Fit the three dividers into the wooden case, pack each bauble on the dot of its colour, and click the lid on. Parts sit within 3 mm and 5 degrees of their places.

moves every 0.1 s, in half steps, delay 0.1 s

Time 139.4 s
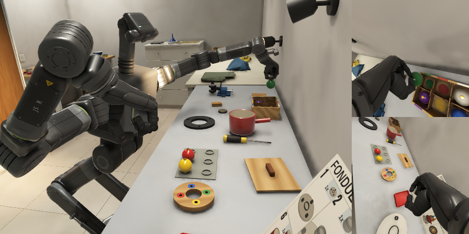C520 R481554371500600500585500553001t518534607i519559608m507543574r490540566l478539560e414560378 L631587612500600500415500447000t518466607i519446608m507456565r489458558l478459553e534555616

L497538496
R500500500 L497548496
L497540496
L498524499500502500500
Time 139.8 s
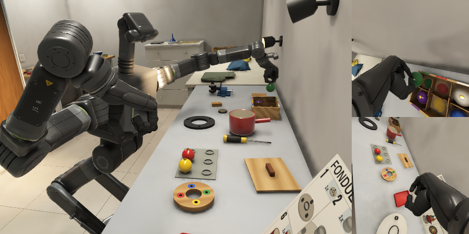C520 R481554371500600500585500553001t518534607i519559608m507543574r490540566l478539560e414560378 L631593611500600500415500447000t518466607i519446608m507456565r489458558l478459553e534557617

hold
hold
hold
hold
hold
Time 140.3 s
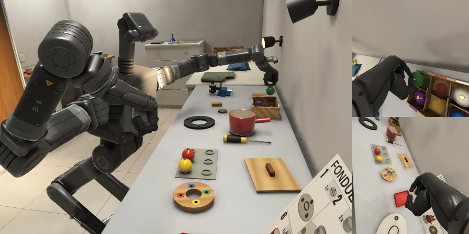C520 R481555371500600500585500553001t518534607i519559608m507543574r490540566l478539560e414560378 L631596611500600500414500448000t518466607i519446608m507456565r489458558l478459553e533558618

L496496498
hold
hold
hold
L497512505490500497500
